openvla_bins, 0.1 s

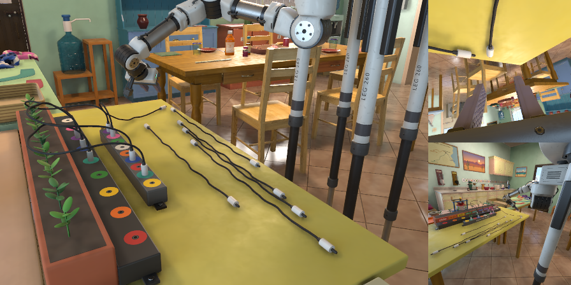R -237 -208 1368, 20 31 93, -96 -11 24, 40. Base. Camera 434, 1 -92 -38

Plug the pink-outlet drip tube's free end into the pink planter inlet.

128 130 130 128 129 128 93 128 128 128
